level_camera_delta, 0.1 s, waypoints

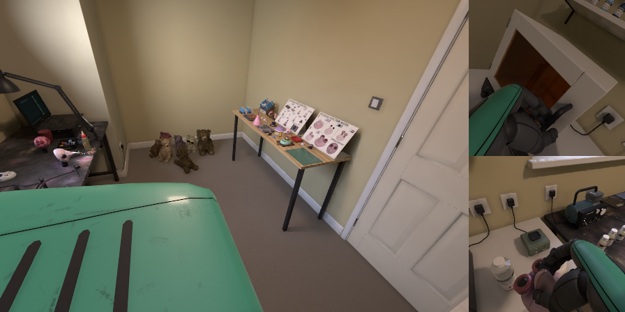R -737 579 36, -23 82 -52, -91 1 42, 25, tips 17 26 124, 25 63 125, 6 68 125, -10 43 56, -22 42 51. L -730 608 -176, -94 34 5, 5 -1 100, 7, tips 15 -34 124, 21 -55 126, 4 -58 126, -12 -58 122, -28 -59 109. Base. Camera 782, 3 50 86, 100 -6 0

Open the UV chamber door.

R500500500500500500486t503532488i497485494m499483493r500500500l501498501 L500500501500500500494t500497500i500505500m500501500r500501500l500503500 B500500500
